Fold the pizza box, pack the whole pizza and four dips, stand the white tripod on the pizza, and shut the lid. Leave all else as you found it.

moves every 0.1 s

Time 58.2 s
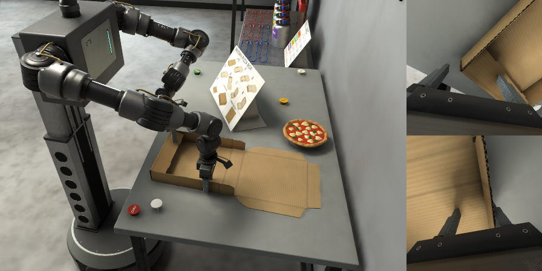C538 R511756492500600495478495403065e470651470 L468746560508598482538481409110e498658619

L490504495502482502500
L491504495502481501500
L492504494502481501500e499501472
L492504493501482502500e500492468
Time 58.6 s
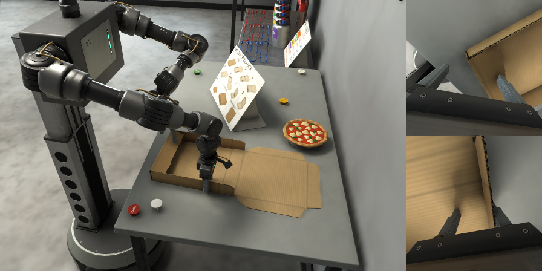C538 R511756492500600495478495403065e470651470 L464746558513598485562481424110e497659610

L493504493501482502500e499490466
L493504493502482502500e498489464
L494504492502481502500e497492467
L495504492501481502500e494497472
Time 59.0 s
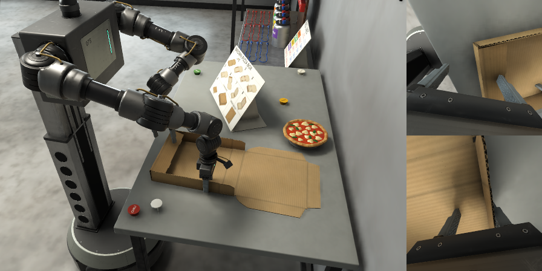C538 R511756492500600495478495403065e470651471 L461746555516598489580481444110e497655596

L496503491501482502500e494493471
L496503491501482502500e494492472
L497503491501481502500e494491474
L498503492501482502476e494490476
